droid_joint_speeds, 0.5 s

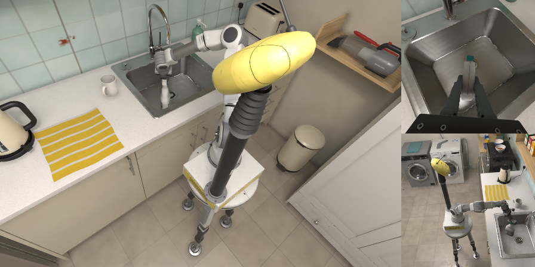R joints -138 -49 -121 107 -91 55 -79, 588 -76 74, 42 -32 -85, -61 -80 0, 24. Torso joints 331. Camera -250 462 906, 41 -44 -80, -63 -77 10

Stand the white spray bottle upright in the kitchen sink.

[0.01, 0.01, 0.02, -0.01, 0.04, 0.01, -0.04, 0.30, 0.000]
